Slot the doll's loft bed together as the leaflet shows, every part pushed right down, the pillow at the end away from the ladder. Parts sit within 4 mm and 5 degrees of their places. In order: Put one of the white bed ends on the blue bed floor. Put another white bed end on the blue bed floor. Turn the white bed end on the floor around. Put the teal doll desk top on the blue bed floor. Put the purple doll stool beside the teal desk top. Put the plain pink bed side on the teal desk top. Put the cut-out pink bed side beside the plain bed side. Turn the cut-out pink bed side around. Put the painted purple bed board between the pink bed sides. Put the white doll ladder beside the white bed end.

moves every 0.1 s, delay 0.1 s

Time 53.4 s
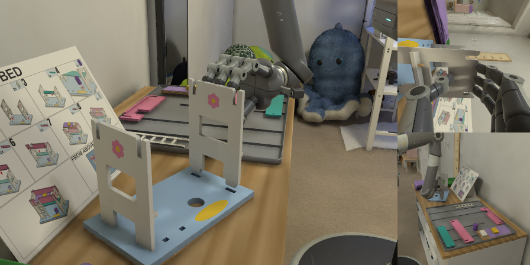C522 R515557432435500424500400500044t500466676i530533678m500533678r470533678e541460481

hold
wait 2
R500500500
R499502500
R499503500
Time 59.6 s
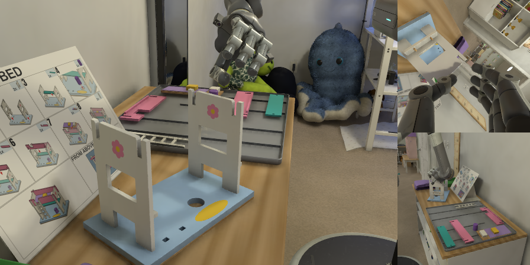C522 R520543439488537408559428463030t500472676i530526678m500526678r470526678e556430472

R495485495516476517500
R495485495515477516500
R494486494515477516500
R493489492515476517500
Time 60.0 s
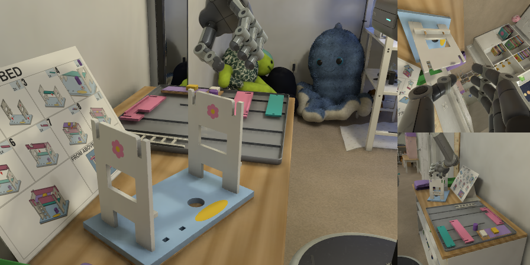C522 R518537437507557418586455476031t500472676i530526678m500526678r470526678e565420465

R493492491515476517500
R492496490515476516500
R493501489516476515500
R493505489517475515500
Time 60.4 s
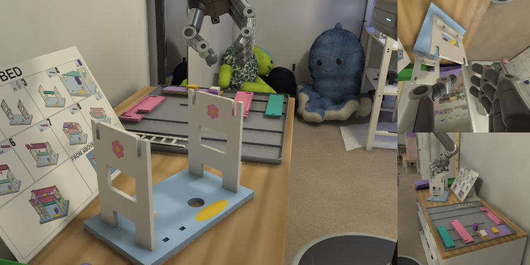C522 R515535433517577438598482504031t500472676i530526678m500526678r470526678e573415458

R494507490517475515500e514498473
R495509491518474515500
R496511491519474514500
R496512492519474513500
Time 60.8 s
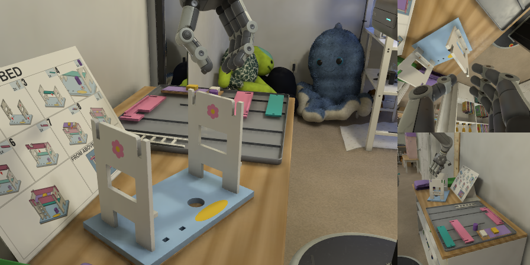C522 R512539430516593467591499540031t500472676i530526678m500526678r470526678e579414448

R498514493519474511500
R499516495518478509500
R499518496515483507500
R500521497510489504500
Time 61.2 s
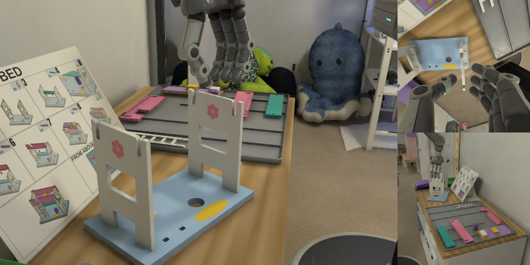C522 R511545428507600497571497570031t500472676i530526678m500526678r470526678e585416436

R501522499505494502500
R501521500502497501500
R501518501
R501514501
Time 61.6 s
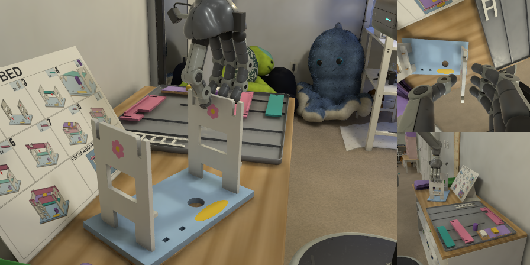C522 R511554427504600505565494576031t500472676i530526678m500526678r470526678e584421429

R500509500
R500504500
hold
hold
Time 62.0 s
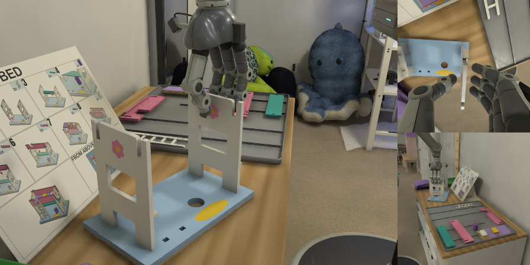C522 R511557427504600504565494576031t500472676i530526678m500526678r470526678e582423428

Rt500504500i500495500m500495500r500495500
Rt500505500i500494500m500494500r500494500
Rr500494499
Rt500505500i500494499m500494499r500494499
Rt500505500i500494500m500494500r500494500
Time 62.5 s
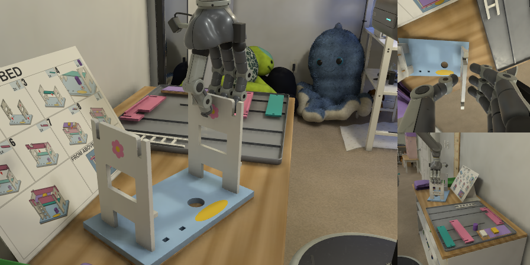C522 R511557427504600504565494576022t500476676i530521678m500521678r470521678e582423428

Ri500494500m500494500
Rt500505500i500495500m500495500r500495500
Rt500505500i500494500m500494500r500495500
Ri500494500m500494500r500494500
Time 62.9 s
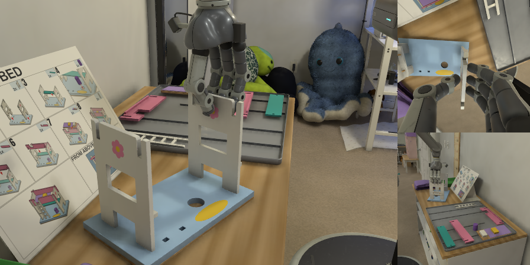C522 R511557427504600504565494576011t500481676i530515678m500515678r470515678e582423428

Rt500505500i500495500m500495500r500495500
Rt500501500i500499500m500499500r500498500
Rt500505498i500498499m500498499r500498499
Rt500510495i500495497m500495497r500496497
Rt500513494i500493497m500493497r500494497
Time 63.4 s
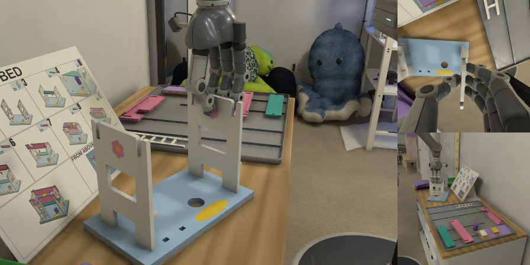C522 R511557427504600504565494576005t500483676i530511679m500511679r470511679e583423428

hold
Rt500512495i500493497m500493497
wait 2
R500498500
R500497500
R500494500
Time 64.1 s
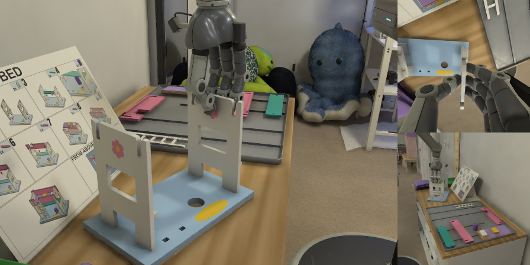C522 R511557427504600504565494576003t500484675i530510678m500510678r470511678e583423428

R500492500
R500491500
R500490500500499500500
R500489500500494500500
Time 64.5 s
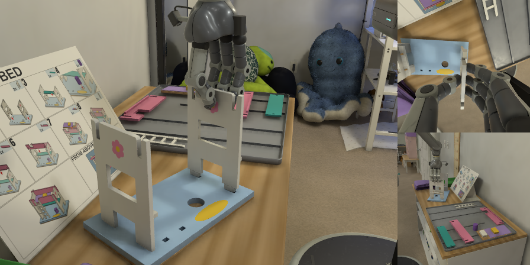C522 R511554427504600504565494576003t500484675i530510678m500510678r470511678e584422429

R500489501499488500500
R501490501499480500500
R500490500499473500500
R500491500498467499500
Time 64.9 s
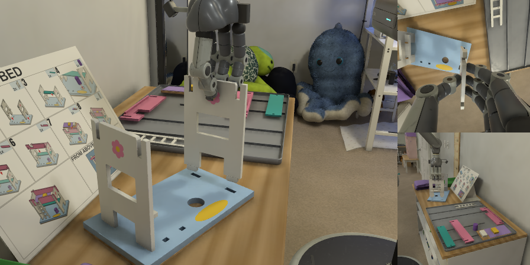C522 R511549427502600504545495589003t500484675i530510678m500510678r470511678e585418432

R500491501498462499500
R500491501498459500500
R501491500498459500500
R501491500498460500500
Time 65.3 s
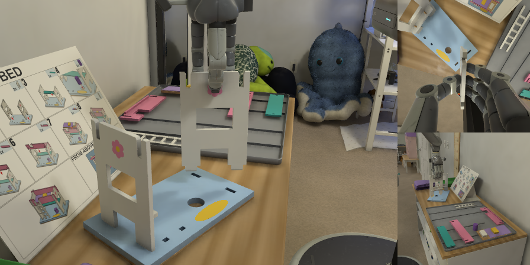C522 R511546427501600502488498599003t500484675i530510678m500510678r470511678e585414440

R500492500498460500500
R500495500498459500500
R500498500499459500500
R500501500499460501500
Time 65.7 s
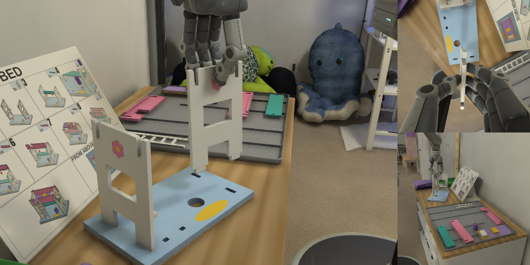C522 R511543427500600500432500573003t500484675i530510678m500510678r470511678e584410448

R500504500499460501500
R500506500499460501500
R500508500499460501500
R500508500499459501500
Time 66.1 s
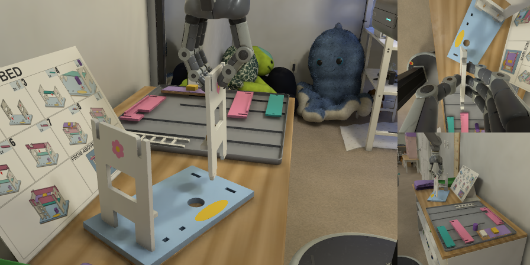C522 R511545427499600499402499520003t500484675i530510678m500510678r470511678e581410453

R500508501499459501500
R500508501499460502500
R500508500499461502500
R500507500500465502500
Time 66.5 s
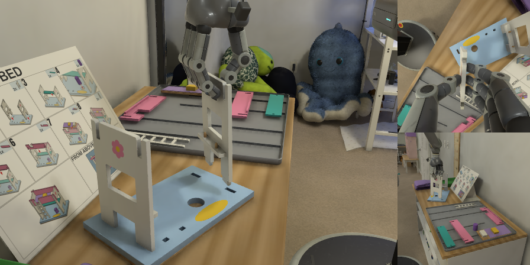C522 R511549427498600497409497459003t500484675i530510678m500510678r470511678e577411459

R501505500500471502500
R501503500500479501500
R500502501500487501500
R500501500500494500500
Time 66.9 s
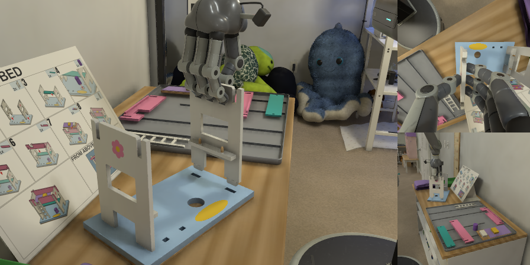C522 R511551427497600496432495426003t500484675i530510678m500510678r470511678e574412463

hold
hold
hold
R500501500500500501500
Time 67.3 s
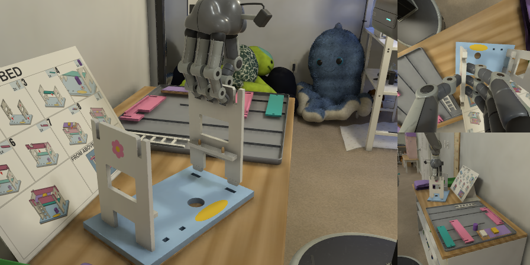C522 R511552427497600496435495424003t500484675i530510678m500510678r470511678e574412464

R500503500499500502500
R500504500499501502500
R500503501
R500503500
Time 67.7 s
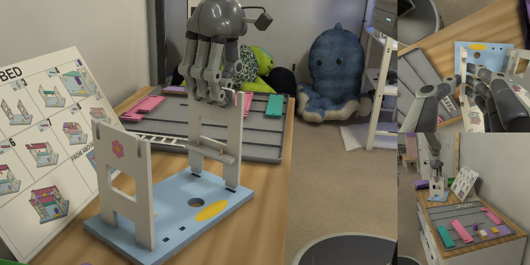C522 R511553427495600495434493425003t500484675i530510678m500510678r470511678e574412464

R500504500
R500504500
R500503500500500501500
R500503500
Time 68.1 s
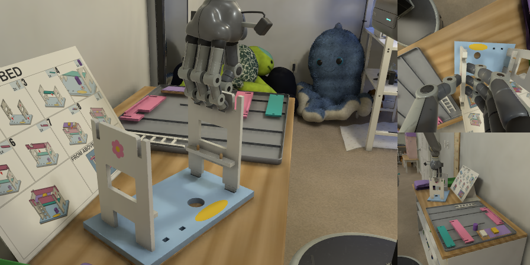C522 R511555427495600495434493425003t500484675i530510678m500510678r470511678e573413463

R501503501
R500504501
R500504500
R500503500i500494498r500493497
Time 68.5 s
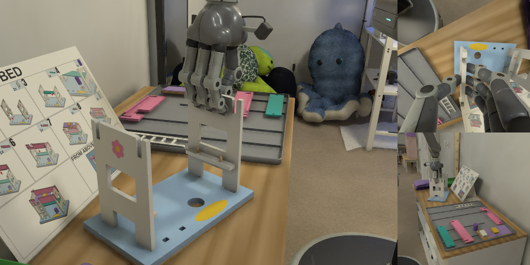C522 R511557427494600495434492425003t500484675i530510678m500510678r470511678e572414463

hold
R500501500
R500501500
R500501500
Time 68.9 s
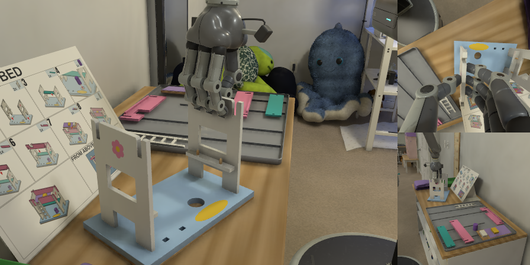C522 R511558427494600495434492425003t500484675i530510678m500510678r470511678e572415463

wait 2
Rt500506498i500497499m500497499r500496499
Rt500500501i500499500m500499500r500499500
Rt500498500i500502500m500502500r500502500
Rt500497500i500503500m500503500r500503500
Rt500496500i500504500m500504500r500504500
Rt500494500i500508500m500508500r500507500
Rt500496500
Rt500498500r500505500
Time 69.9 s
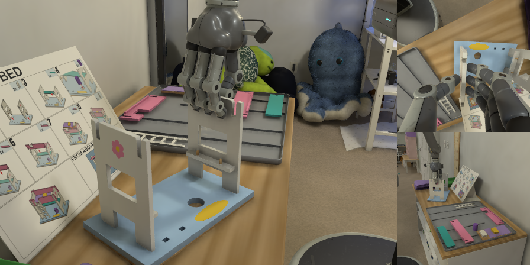C522 R511558427494600495434492425012t500480676i530515678m500515678r470515678e571415463

hold
hold
hold
hold
R500498500t500492500i500508500m500508500r500508500
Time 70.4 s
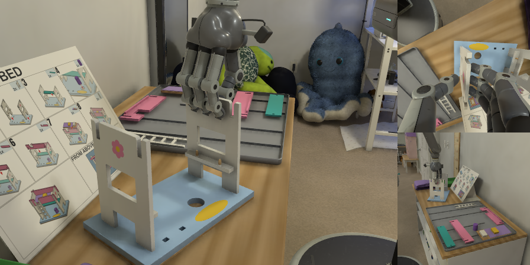C522 R511558427494600495434492425019t500478676i530520678m500520678r470520678e572415463

R500496500t500490500i500510500m500510500r500510500
R500492500
R500489501
R501486501
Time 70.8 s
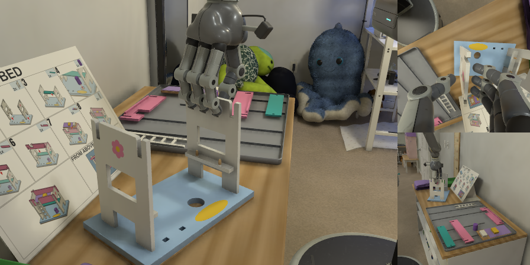C522 R511555427494600495434492425037t500469676i530529678m500529678r470529678e572414463

R502485503499502499500
R504484509499508499500
R507485516499515499500
R512487526499524498500
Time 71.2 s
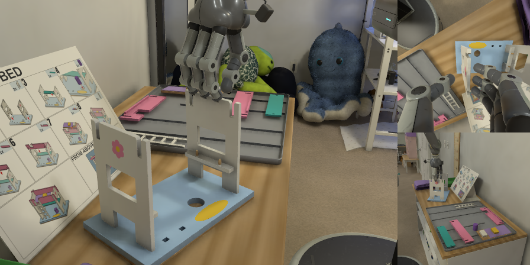C522 R512549430494600494428492431039t500468676i530530678m500530678r470530678e576410465

R517490536499532498500
R520493543499537498500
R522496547498541497500
R521498548498542497500
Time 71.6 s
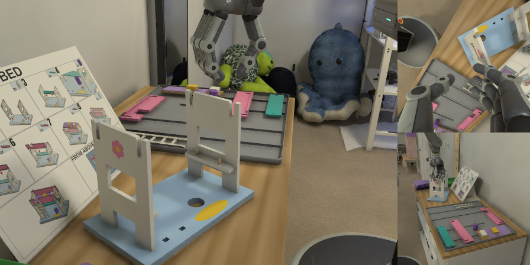C522 R519545446494600495403493475039t500468676i530530678m500530678r470530678e585403469

R519500549499542497500
R515501548499542497500
R511503548499542497500
R508505549499541497500
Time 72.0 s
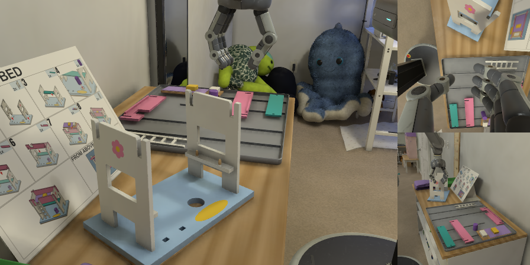C522 R526545468495600495408497539039t500468676i530530678m500530678r470530678e592399474

R506506550499541498500
R505507552500542498500
R507508553500542498500
R510509554500541498500
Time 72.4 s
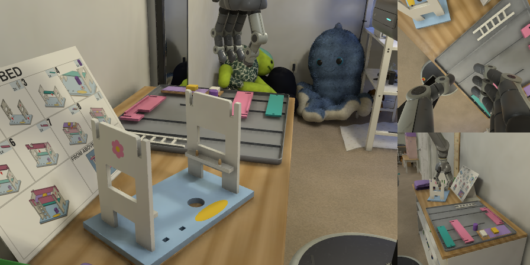C522 R529548490496600496451501587039t500468676i530530678m500530678r470530678e590400478

R513511555500541498500
R517512554500542499500
R520513554500542499500
R523515552500541499500
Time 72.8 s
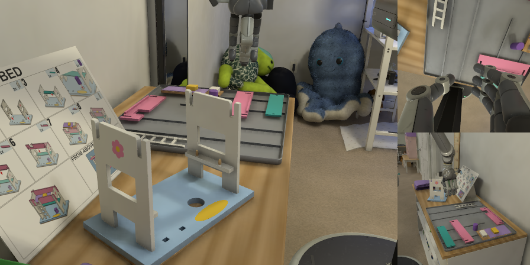C522 R535553515497600497513503599039t500468676i530530678m500530678r470530678e585403483

R526517551500541499500
R529518548500542499500
R531519544501542499500
R532522540501542498500
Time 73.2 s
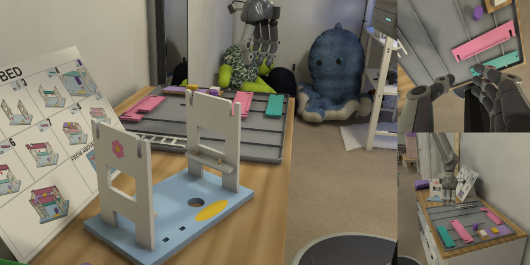C522 R546560537498600498571503571039t500468676i530530678m500530678r470530678e578408491

R533524536501541499500
R532527532501541499500
R532528528501540499500
R527528520501534500500
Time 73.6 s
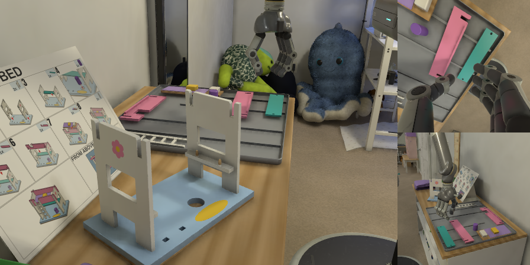C522 R560572553499600500599501514039t500468676i530530678m500530678r470530678e570416501

R521526514501526500500
R514522509500517499500
R507519504500510500500
R503515501
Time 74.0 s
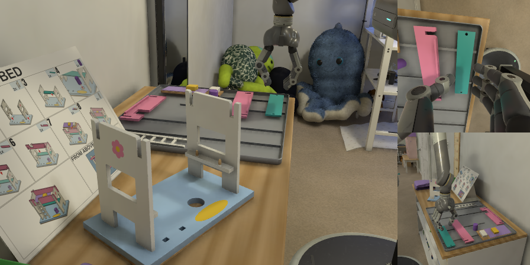C522 R568583559500600500598500479039t500468676i530530678m500530678r470530678e565426511

R501511500
R500507500
R499505500
hold
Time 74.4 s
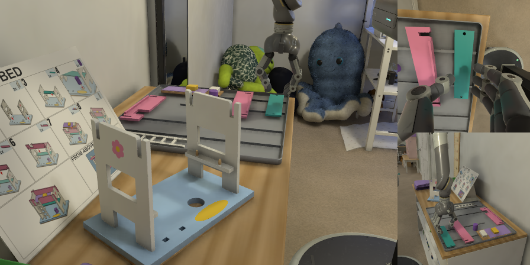C522 R568587559500600500597500477039t500468676i530530678m500530678r470530678e564429515

hold
hold
R500502499
R500505500
R500509500
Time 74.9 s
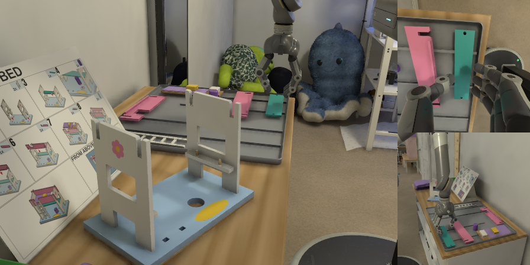C522 R568588559499600500597501477039t500468676i530530678m500530678r470530678e564430516

R500512500
R500514500
R501513500500501499500
R500511499
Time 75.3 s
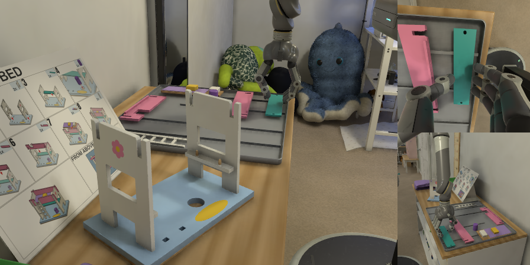C522 R568594559500600500597500477039t500468676i530530678m500530678r470530678e563433519

R499508500
R500506500
R501503500
R500501500
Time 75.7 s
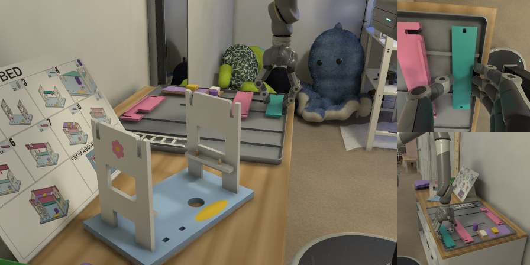C522 R568597559500600500597500476039t500468676i530530678m500530678r470530678e561437521

hold
hold
Rt500505500i500495500m500495500r500495500
Rt500512500i500487500m500487500r500487500
Rt500512500
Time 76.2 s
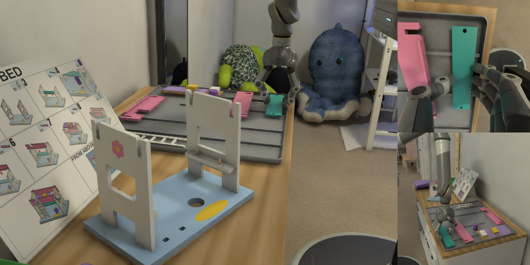C522 R568597559500600500597500476036t500469676i530528678m500528678r470528678e561437521

Rt500505499i500497499m500497499r500497499
Rt500514495i500493497m500493497r500493497
Rt500523490i500489495m500489495r500489495
Rt500525489i500486495m500486495r500486495
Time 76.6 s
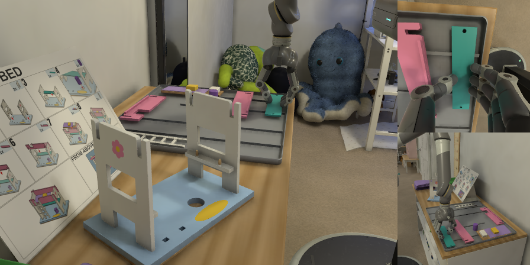C522 R568597559500600500597500476025t500474676i530523678m500523678r470523678e561437521

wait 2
R500500500
R500498500
R500495500
R500492500
R500490500500499500500
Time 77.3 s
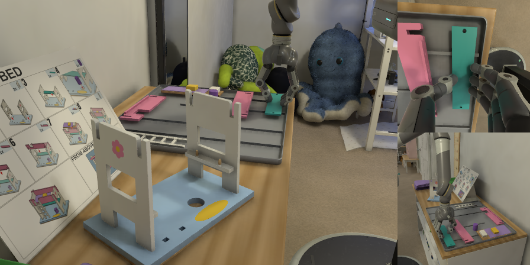C522 R568596559500600500597500476025t500474676i530523678m500523678r470523678e561436520

R499489498
R495489492500496500500
R490489485500492501500
R482489476499487501500
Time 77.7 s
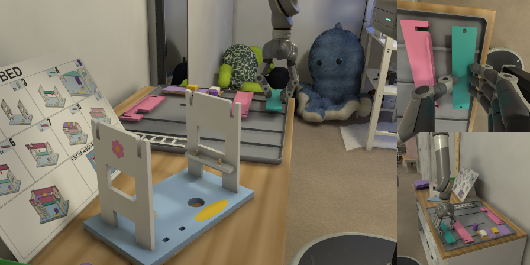C522 R567591556500600500598500481025t500474676i530523678m500523678r470523678e562432517

R474488469499482501500
R468487463499478501500
R463485459498476502500
R462483458498476502500
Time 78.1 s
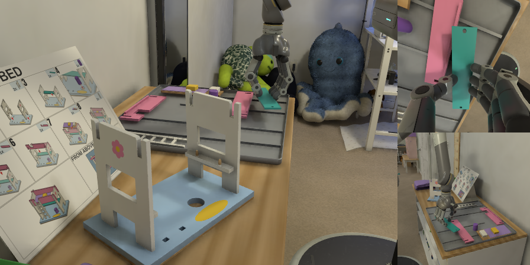C522 R555585542498600498599502510025t500474676i530523678m500523678r470523678e563426506

R464483456499476503500
R466482455499476503500
R469480454499476503500
R471479452499476503500
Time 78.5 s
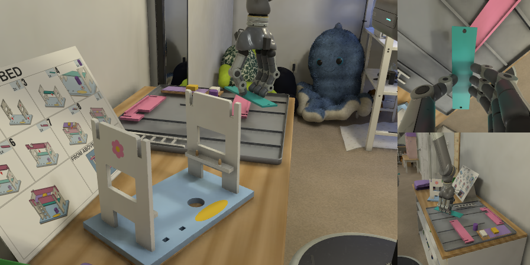C522 R540577522495600496589506545025t500474676i530523678m500523678r470523678e565419491

R474479451499476503500
R477479450499476503500
R480478449499476503500
R482477449499475504500
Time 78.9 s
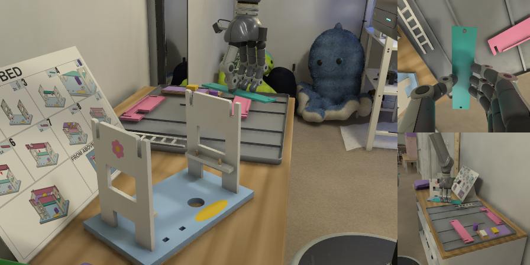C522 R529568499493599493566510575025t500474676i530523678m500523678r470523678e571413479

R483477449500474504500
R482477449500474504500
R480477449500475504500
R478477451500475505500
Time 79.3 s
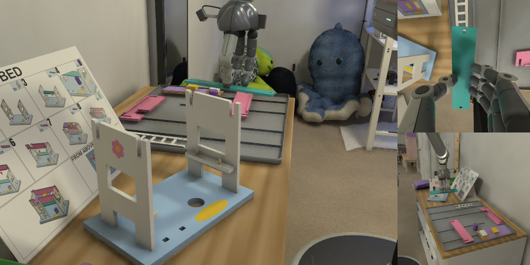C522 R522558476490599490531513594025t500474676i530523678m500523678r470523678e579407470

R475477452500475505500
R473477452500475505500
R472478452501475505500
R472479452501475505500
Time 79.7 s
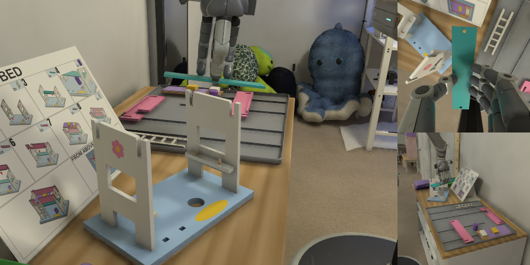C522 R511547455488598486492513599025t500474676i530523678m500523678r470523678e584405464

R472480452501475505500
R472481452501476506500
R472482452501476506500
R472484452501476506500
